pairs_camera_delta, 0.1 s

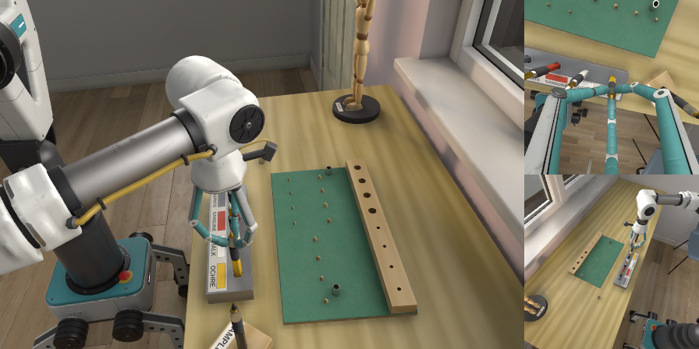R -52 113 707, 8 75 65, -21 65 -73, 11, tips 0 -11 199, 11 6 198, -11 6 198. Base. Camera 1411, -8 -76 -65

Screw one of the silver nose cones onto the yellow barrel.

position x=+0 y=+2 z=+0 rotation rx=+3.1 ry=+29.4 rz=+25.4 grip=-11 thumb thumb_x=+0 thumb_y=+9 thumb_z=-3 index index_x=-13 index_y=-7 index_z=-5 middle middle_x=+12 middle_y=-8 middle_z=-4 | base forward=+0 left=+0 turn_left=+0.0
